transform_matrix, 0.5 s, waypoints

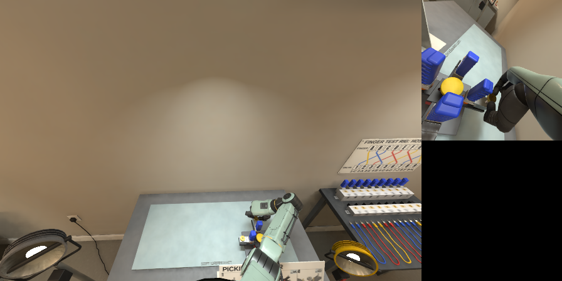R 572 -227 126, 14 -2 -99, 18 98 0, 7, tips 23 40 128, 24 78 130, 8 54 76, -13 52 68. Base. Camera 117 6 1010, 80 5 -60, 7 -100 0
matrix: -0.973 0.182 0.141 0.572 0.181 0.983 -0.024 -0.227 -0.144 0.002 -0.990 0.126; gripper: 0.007; thumb: 0.023 0.040 0.128; index: 0.024 0.078 0.130; middle: 0.008 0.054 0.076; ring: -0.013 0.052 0.068
base: 0.000 0.000 0.000

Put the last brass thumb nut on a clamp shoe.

matrix: -0.975 0.179 0.130 0.574 0.182 0.983 0.014 -0.230 -0.126 0.038 -0.991 0.120; gripper: 0.000; thumb: 0.023 0.044 0.127; index: 0.024 0.073 0.128; middle: 0.008 0.054 0.075
